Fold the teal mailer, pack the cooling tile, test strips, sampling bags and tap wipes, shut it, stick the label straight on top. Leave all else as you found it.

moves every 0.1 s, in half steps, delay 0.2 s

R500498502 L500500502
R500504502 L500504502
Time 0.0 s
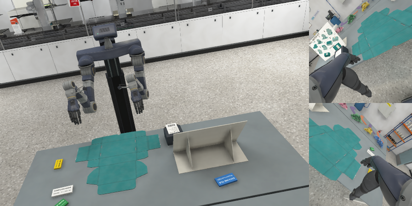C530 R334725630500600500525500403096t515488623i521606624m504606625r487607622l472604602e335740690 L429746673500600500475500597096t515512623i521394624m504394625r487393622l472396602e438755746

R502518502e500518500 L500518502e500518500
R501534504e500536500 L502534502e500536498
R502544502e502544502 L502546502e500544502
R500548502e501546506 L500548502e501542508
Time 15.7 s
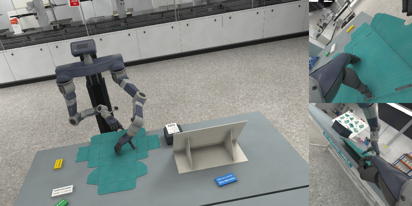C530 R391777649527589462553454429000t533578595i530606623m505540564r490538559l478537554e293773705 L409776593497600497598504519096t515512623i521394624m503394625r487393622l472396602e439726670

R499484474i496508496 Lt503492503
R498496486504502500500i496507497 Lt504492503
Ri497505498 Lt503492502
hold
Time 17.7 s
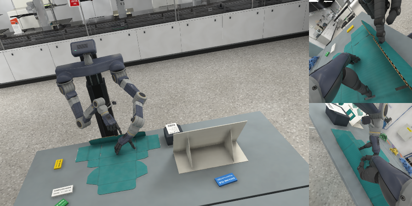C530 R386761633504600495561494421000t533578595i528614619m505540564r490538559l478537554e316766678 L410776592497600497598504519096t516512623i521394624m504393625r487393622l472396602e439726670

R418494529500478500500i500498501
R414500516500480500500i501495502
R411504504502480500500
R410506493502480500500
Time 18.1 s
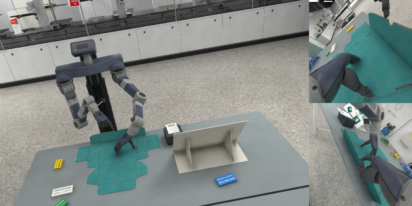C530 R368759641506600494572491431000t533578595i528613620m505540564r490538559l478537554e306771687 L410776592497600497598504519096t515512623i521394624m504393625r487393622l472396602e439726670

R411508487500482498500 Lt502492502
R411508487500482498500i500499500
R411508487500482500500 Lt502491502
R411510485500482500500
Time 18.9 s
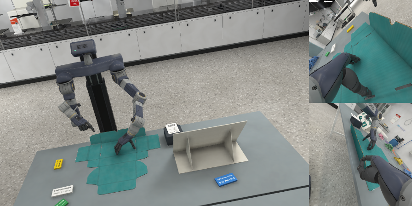C530 R333761639510599494586488451000t533578595i529610621m505540564r490538559l478537554e298773697 L410776592497600497598504519096t515512623i521394624m504393625r487393622l472396602e439726670

Lt501495501
Lt501496501
hold
R499506492 Lm496496501
R499508492
hold
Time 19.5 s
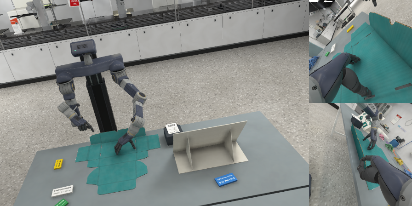C530 R333761639509599494587489451000t533578595i529610621m505540564r490538559l478537554e298773697 L410776592497600497598504519096t515512623i521394624m504393625r487393622l472396602e439726670

hold
hold
Lm496496501
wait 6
Lm496496502
Lt502496501
hold
hold
hold
hold
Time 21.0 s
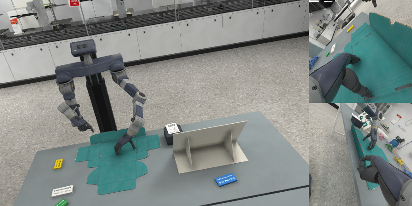C530 R333761639509599494587489451000t533578595i529610621m505540564r490538559l478537554e298773697 L410776592496600497598504519096t515512622i521394624m504393625r487393622l472396602e439726670

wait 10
Lm497496501
hold
hold
hold
hold
hold
hold
Lt501496500
hold
hold
Lt501495502
Lt501495502m496498502
hold
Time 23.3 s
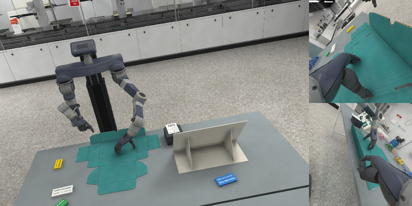C530 R333761639509599494587489451000t533578595i529610621m505540564r490538559l478537554e298773697 L410776592496600497598504519096t515512622i521394624m504393625r487393622l472396602e439726670

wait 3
Lt501495501
hold
hold
Lm497496502
hold
Lm497497502
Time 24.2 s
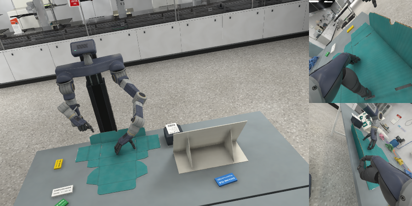C530 R333761639509599494587489451000t533578595i529610621m505540564r490538559l478537554e298773697 L410776592496600497598504519096t515512622i521394624m504393625r487393622l472396602e439726670

hold
hold
Lt502496501
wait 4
Lm497498501
hold
hold
hold
R504540486
R503568476
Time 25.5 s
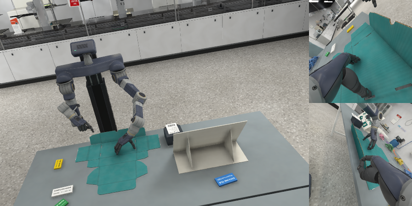C530 R333761639509599494587489451000t533578595i529610621m505540564r490538559l478537554e298773697 L410776592496600497598504519096t515513622i521394624m504393625r487393622l472396602e439726670

R495542461
R489500442502500502500
R501476426507500511500
R520466420512500520500
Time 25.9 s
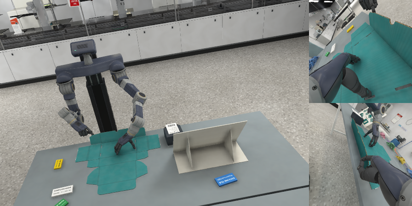C530 R332769631509599495587490451000t533578595i529610621m505540564r490538559l478537554e298773697 L410776592497600497598504519096t515513622i521394624m504393625r487393622l472396602e439726670

R543462429515500526500
R559464443517500530500 Lm496498502
R564470467515500528500i500502499 Lt501495501
R564476489511500523500i500503499e499452423
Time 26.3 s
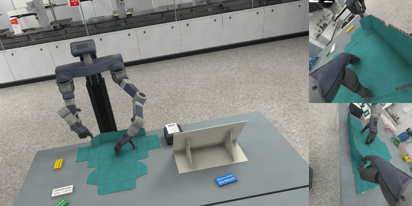C530 R339760617490599506587512452000t533578595i529608622m505540564r490538559l478537554e304764669 L410776592496600497598504519096t515513622i521394624m504393625r487393622l472396602e439726670

R562480503512500522500e461444417
R560488517515500524500e460430415 Lm496498503
R561496533517500526500e479424425
R550508540514502522500e498444451
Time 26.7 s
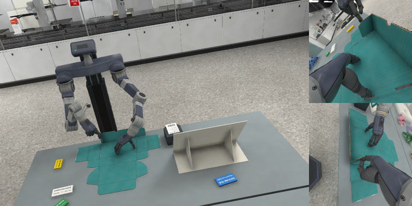C530 R353755619471594516583533454000t533578595i528610621m505540564r490538559l478537554e300751651 L410776592496600497598504519096t515512622i521394624m504393625r487393622l472396602e439726670

R537516541510502515500e505468474
R524520535i501502500e499486488 Lm496499502
R513522524e492498497
R505514511e494502501
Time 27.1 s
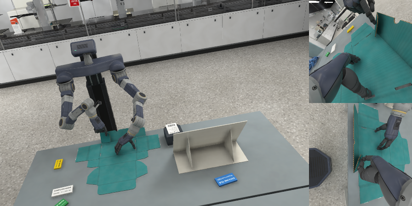C530 R361757629459588522577547456000t533578595i528611621m505540564r490538559l478537554e300742643 L410776592496600497598505519096t515512622i521394624m504393626r487393622l472396602e439726670

R499506490i501502499e495494495 Lm496499501
R492496453502498500500e481464476
R483490419500498500500i501501499e464438462
R472486410497498492500i500498500e453448472
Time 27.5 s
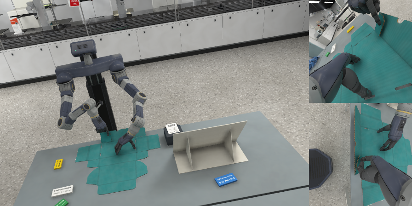C530 R361758627459588522577547457000t533578595i529613621m505540564r490538559l478537554e297739641 L410776592496600497598505519096t515512622i521394624m504393625r487393622l472396602e439726670

R461484417494496483500i500497501e449478492 Lt501496501
R450488426489494477500
R442494433487492472500
R441506439485492470500
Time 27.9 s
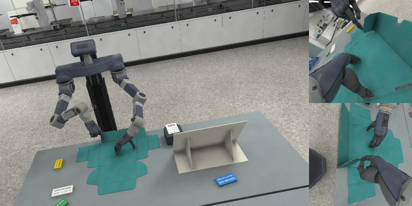C530 R353754609468593516583536457000t533578595i529611621m505540564r490538559l478537554e286733638 L410776592496600497598504519096t515513622i521394624m504393625r487393622l472396602e439726670

R447518441485494470500
R449524442487496470500
R449528440487496470500
R451530440487496470500
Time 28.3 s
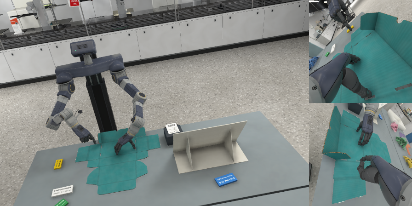C530 R342756596490599505590511459000t533578595i529610621m505540564r490538559l478537554e274741647 L410776592496600497598504519096t515513622i521394624m504394625r487393622l472396602e439726670

R453532440487496470500
R457540439489496477500
R463548437494498485500
R470558434497498494500
